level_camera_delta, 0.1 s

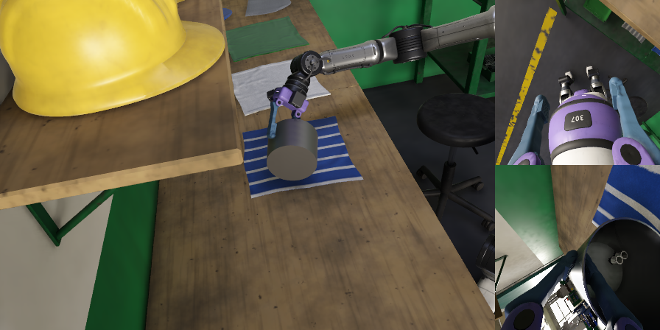R -39 673 880, -51 53 -68, 71 70 2, 2. L 576 509 588, 0 100 0, -77 0 63, 100. Camera 812, -11 65 75, 99 16 0

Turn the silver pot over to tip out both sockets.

R501505515484500501498 L500500500
